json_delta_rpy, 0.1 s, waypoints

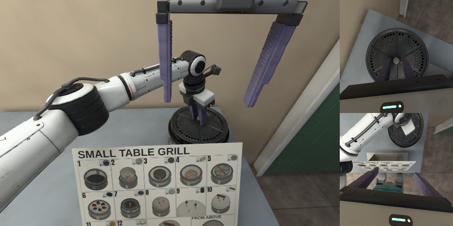R 371 -36 418, 0 0 -100, 0 -100 0, 128. L 611 -67 154, 18 -21 -96, -76 -65 0, 36. Base. Camera 155 9 552, 77 8 -63, 10 -99 0

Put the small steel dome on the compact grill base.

{"right": {"position": {"x": 0.0, "y": -0.1, "z": 0.1}}, "left": {"position": {"x": -0.1, "y": -0.2, "z": 16.1}, "rotation": {"roll": -0.1, "pitch": 0.0, "yaw": -0.2}}, "base": {"forward": 0.0, "left": -0.1, "turn_left": 0.0}}
